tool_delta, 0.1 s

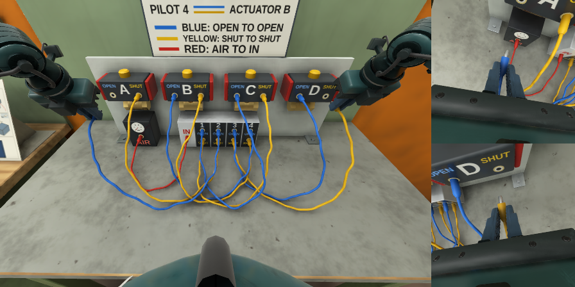R 345 253 440, 1 87 50, 100 -1 0, 12. L -329 260 404, -5 87 48, 100 2 7, 13. Base. Head 0 42. Camera 492, 0 67 74, 100 0 0

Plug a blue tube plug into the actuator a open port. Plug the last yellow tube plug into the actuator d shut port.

R514496510501500500488 L537506512496501507487 B500500500 E500500
